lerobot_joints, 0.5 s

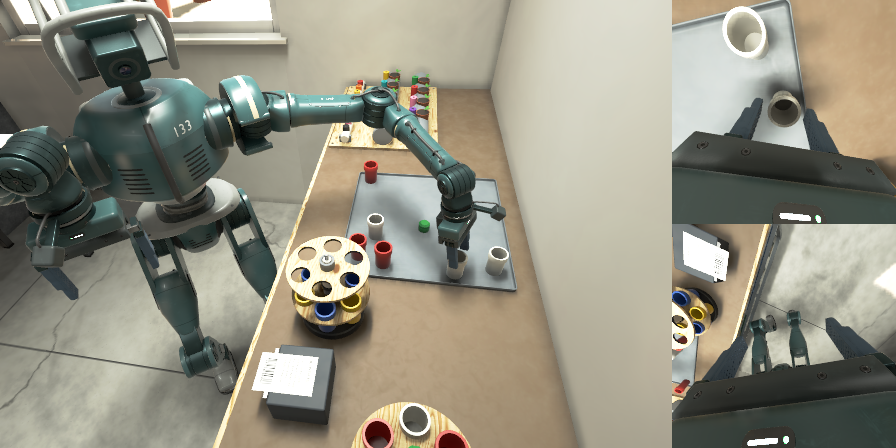R joints 122 36 -95 103 -61 98 -111, 398 -123 333, 0 0 -100, 0 -100 0, 110. L joints 73 74 -81 78 81 -73 -148, 482 544 77, 17 9 -98, 46 -89 0, 58. Torso joints 356. Base. Camera 905 37 777, -66 30 -69, 46 88 -6
{"right_j1.pos": 122.3, "right_j2.pos": 35.5, "right_j3.pos": -94.6, "right_j4.pos": 103.3, "right_j5.pos": -61.1, "right_j6.pos": 97.8, "right_j7.pos": -111.3, "right_grip.pos": 100, "left_j1.pos": 73.0, "left_j2.pos": 74.4, "left_j3.pos": -80.9, "left_j4.pos": 77.8, "left_j5.pos": 81.1, "left_j6.pos": -72.6, "left_j7.pos": -148.2, "left_grip.pos": 53, "t1.pos": 356.3, "forward.pos": 0.0, "left.pos": 0.0, "turn_left.pos": 0.0}

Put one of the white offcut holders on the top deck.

{"right_j1.pos": 122.3, "right_j2.pos": 35.5, "right_j3.pos": -94.6, "right_j4.pos": 103.3, "right_j5.pos": -61.1, "right_j6.pos": 97.8, "right_j7.pos": -111.3, "right_grip.pos": 100, "left_j1.pos": 72.2, "left_j2.pos": 74.2, "left_j3.pos": -81.0, "left_j4.pos": 77.6, "left_j5.pos": 81.0, "left_j6.pos": -71.6, "left_j7.pos": -148.4, "left_grip.pos": 29, "t1.pos": 356.3, "forward.pos": 0.0, "left.pos": -0.1, "turn_left.pos": 0.0}
